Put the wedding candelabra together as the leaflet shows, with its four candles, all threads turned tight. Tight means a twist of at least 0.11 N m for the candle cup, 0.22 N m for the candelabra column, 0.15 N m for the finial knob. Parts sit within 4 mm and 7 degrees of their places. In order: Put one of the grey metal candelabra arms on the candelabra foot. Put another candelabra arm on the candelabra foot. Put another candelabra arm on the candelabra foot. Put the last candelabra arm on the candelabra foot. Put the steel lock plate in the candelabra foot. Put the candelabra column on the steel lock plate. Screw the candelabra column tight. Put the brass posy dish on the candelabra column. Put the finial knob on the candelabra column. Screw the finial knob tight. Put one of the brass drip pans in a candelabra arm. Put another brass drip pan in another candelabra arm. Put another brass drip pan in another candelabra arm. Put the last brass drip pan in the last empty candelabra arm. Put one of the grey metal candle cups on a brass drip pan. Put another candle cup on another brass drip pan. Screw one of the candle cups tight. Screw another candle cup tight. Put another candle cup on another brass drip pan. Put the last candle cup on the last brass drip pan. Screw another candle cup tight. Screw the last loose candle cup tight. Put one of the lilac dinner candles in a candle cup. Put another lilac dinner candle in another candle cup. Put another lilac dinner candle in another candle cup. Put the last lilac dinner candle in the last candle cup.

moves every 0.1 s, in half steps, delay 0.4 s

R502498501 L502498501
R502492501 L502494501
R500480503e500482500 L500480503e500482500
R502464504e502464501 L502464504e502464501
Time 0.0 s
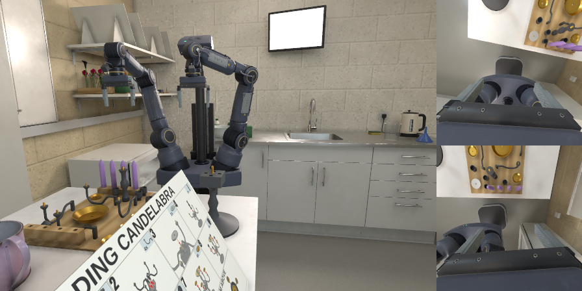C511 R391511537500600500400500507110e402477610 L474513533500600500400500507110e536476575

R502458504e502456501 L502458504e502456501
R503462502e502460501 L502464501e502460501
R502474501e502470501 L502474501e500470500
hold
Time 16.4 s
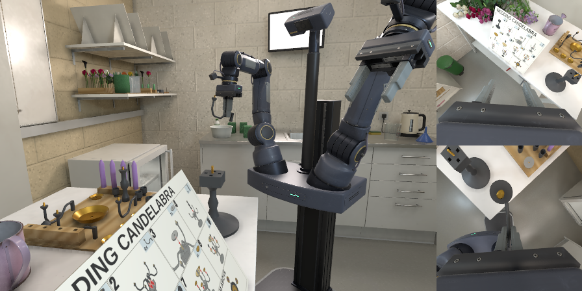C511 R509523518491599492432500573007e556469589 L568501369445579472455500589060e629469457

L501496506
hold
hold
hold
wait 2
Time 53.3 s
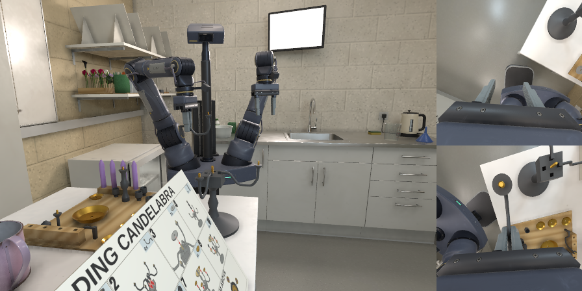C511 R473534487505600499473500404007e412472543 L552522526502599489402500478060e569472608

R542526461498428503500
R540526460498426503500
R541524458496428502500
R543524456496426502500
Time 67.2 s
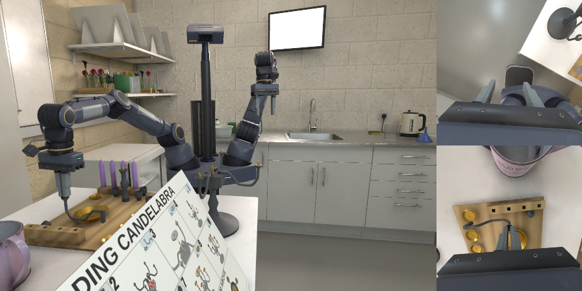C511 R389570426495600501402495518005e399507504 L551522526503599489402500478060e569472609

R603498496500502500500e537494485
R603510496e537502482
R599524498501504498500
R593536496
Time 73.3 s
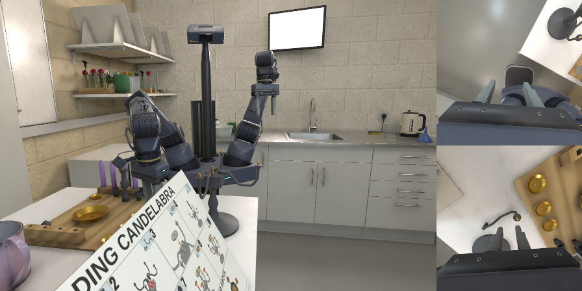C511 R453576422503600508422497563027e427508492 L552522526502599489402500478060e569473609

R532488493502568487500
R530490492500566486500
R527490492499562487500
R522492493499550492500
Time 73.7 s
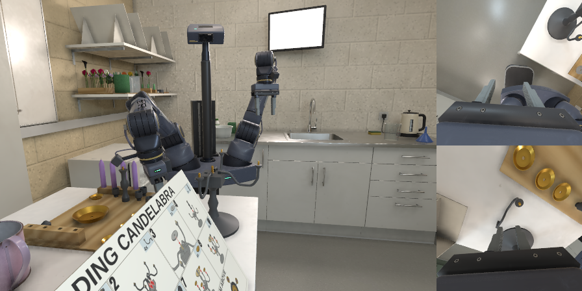C511 R460574420516598508464499593027e429509491 L552522526502599489402500478060e569473609

R515494496497536493500
R508496499498520496500
hold
hold
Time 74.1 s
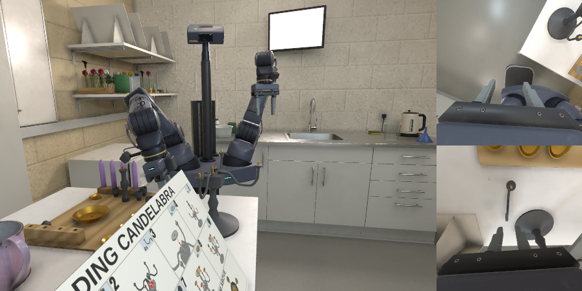C511 R466572418527596498511499599027e427505493 L552522526502599489402500478060e569473609

hold
hold
hold
hold
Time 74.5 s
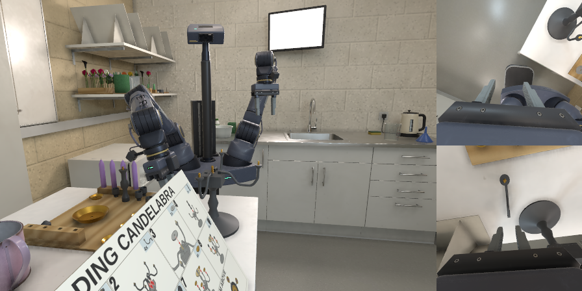C511 R468572418528596493524500597027e426503495 L552522526502599489402500478060e569473609

R499506502
R499516502
R499532502
R499544502
R499554504
R499558502
R499560502
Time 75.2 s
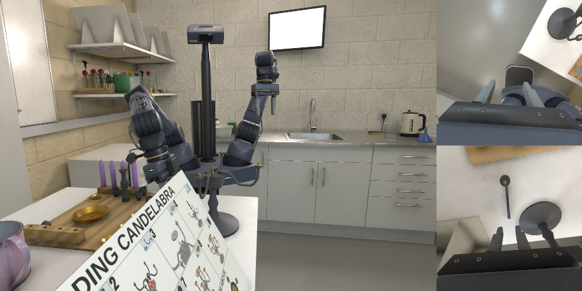C511 R468574418528596493524500597027e426503495 L552522526502599489402500478060e569473609

R499558502e490530486
R500554503e492528487
R500550503
R500538503
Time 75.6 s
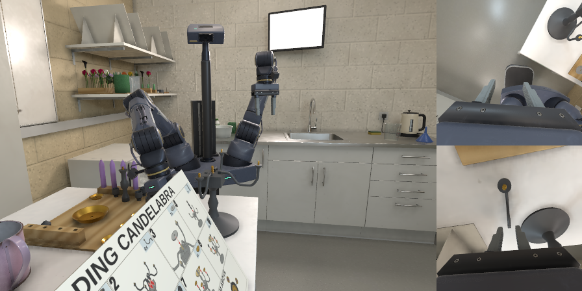C511 R468587418528596493523500597027e426507492 L552522526502599489402500478060e569473609

R499520502
R499508502
hold
hold
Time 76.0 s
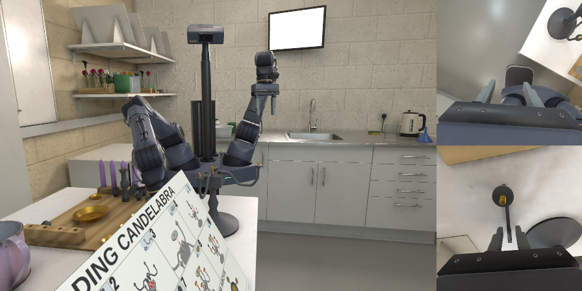C511 R468599418528596494523500597027e425513490 L552522526502599489402500478060e569473609

R500496503498500499474
hold
R499498502
hold
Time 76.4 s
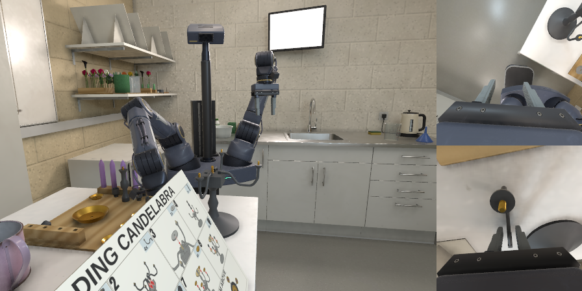C511 R468601418528596493523500597027e425514489 L552522526502599489402500478060e569473609

hold
hold
hold
hold
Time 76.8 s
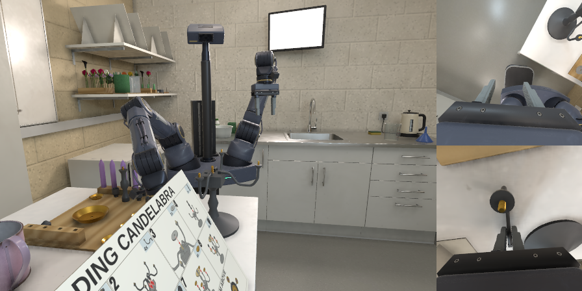C511 R468600418529595493524500597008e424514489 L552522526502599489402500478060e569473609

R500488503
R500476503
R500460503
R499444502
R500426500
R502414501501500498500
R500402503
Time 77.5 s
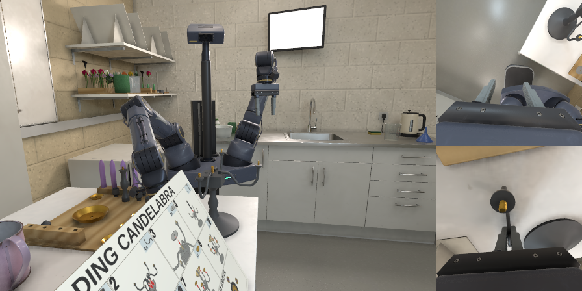C511 R468598418529595493523500597007e424513490 L552522526502599489402500478060e569473609

R503402507501498498500
R506404516500498497500
R509410526e493466527
R513422541
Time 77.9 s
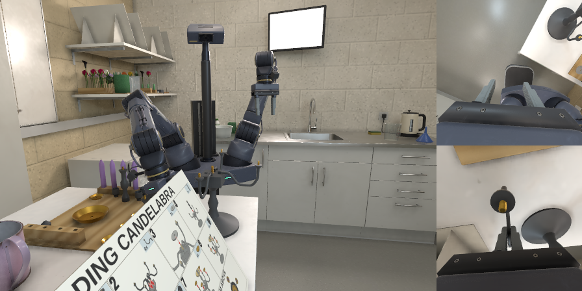C511 R468584418529595493524500597007e425506493 L552522526502599489402500478060e569473609

R517438553500498500500
R524448570500498497500
R527456580
R526468582
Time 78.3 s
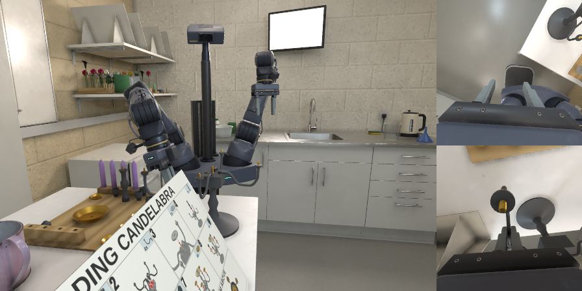C511 R469563420531595493523500597007e425499498 L552522526502599489402500478060e569473609

R524480570501498498500
R518488554
R510494534
R505498518
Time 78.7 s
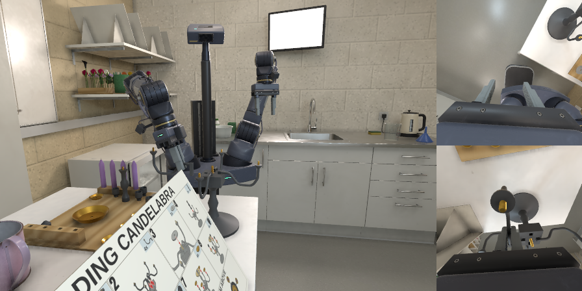C511 R474552434532594493522500598007e422487509 L552522526502599489402500478060e569473609

hold
hold
hold
hold
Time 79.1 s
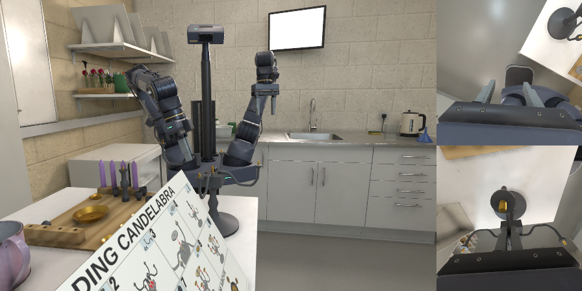C511 R478549446533594493521500598007e420482517 L552522526502599489402500478060e569473608

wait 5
R502498501
R503500502
R504502501
R507502500
R509502501
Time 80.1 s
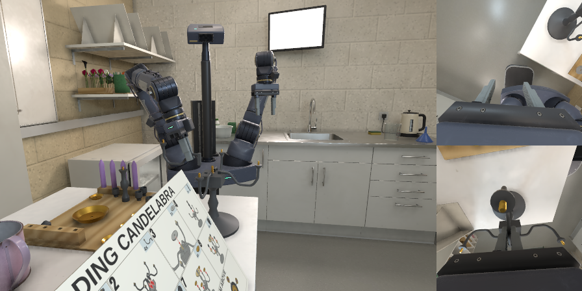C511 R478549446533594493521499598007e420481518 L552522526502599489402500478060e569473609

R509504501
R507504500
R507504500
R507504500
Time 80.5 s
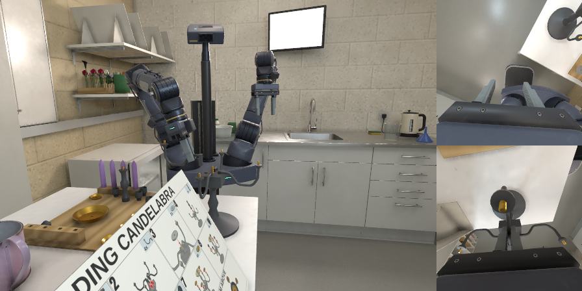C511 R479550446533594493521499598007e421482517 L552522526502599489402500478060e569473609

R509504501500498500500
R507504500
R504506501
R502508501
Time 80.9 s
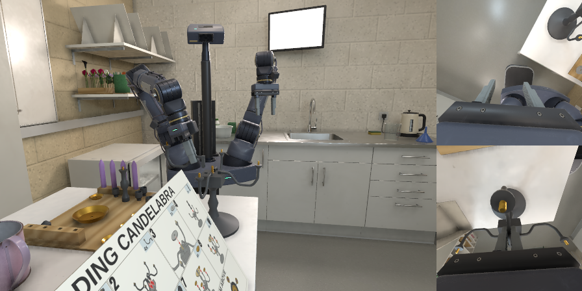C511 R481552446533594493521499598007e422482516 L552522526502599489402500478060e569473609

R500508503
R499508502
R499510502
R499510502
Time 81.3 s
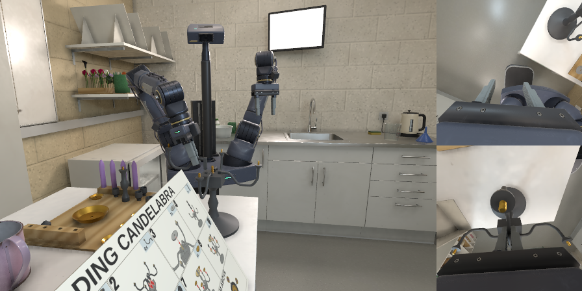C511 R483553445533594494520499598007e423483515 L552522526502599489402500478060e569473609

R499508504
R499508504
R499508502
R499510502501500498500
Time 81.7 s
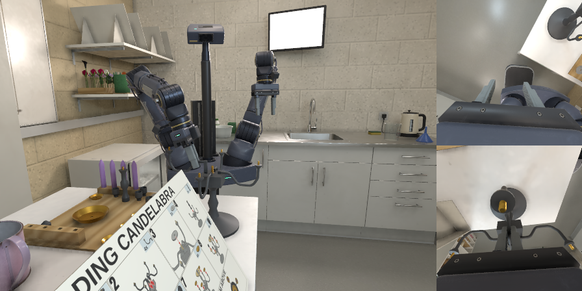C511 R483556445533594494520499598007e423483514 L552522526502599489402500478060e569473609

R499510502
R499508502
R499508504
R499508504
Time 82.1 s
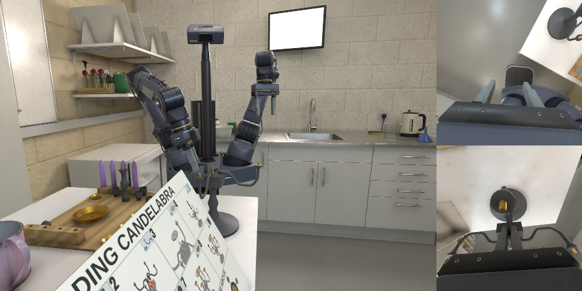C511 R483558445533594494520499598007e423484514 L552522526502599489402500478060e569473609

R499508502
R499510502
R499510502
R499508502
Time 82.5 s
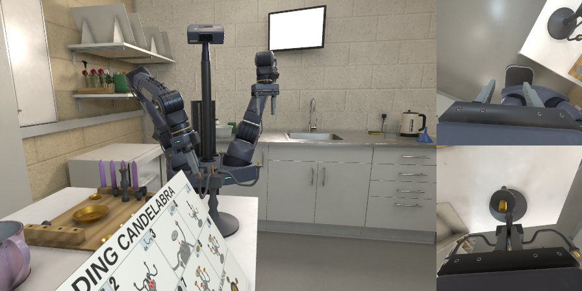C511 R483560446534594494521499598007e422484513 L552522526502599489402500478060e569473609

R499504502
R499502504
hold
hold
